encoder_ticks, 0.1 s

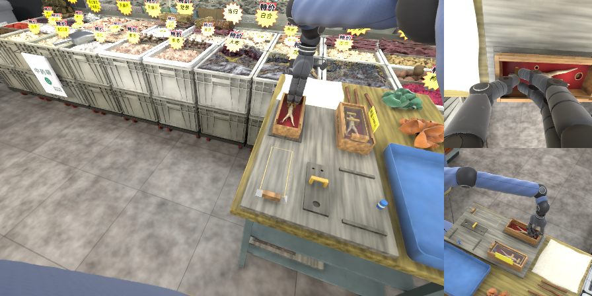R joints 113 -19 -137 44 -68 56 -40, 930 208 79, -7 -1 -100, -97 -22 7, 0, tips 0 -9 177, 15 10 178, -15 10 178. Torso joints 501. Base. Camera 126 45 521, 60 40 -69, 55 -84 0
3333,1837,490,2550,1275,2686,1596,0,0,-9,177,15,10,178,-15,10,178,501,0,0,2048

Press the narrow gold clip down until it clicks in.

3329,1838,492,2551,1277,2681,1598,0,0,-2,174,15,4,176,-15,4,176,501,0,0,2048
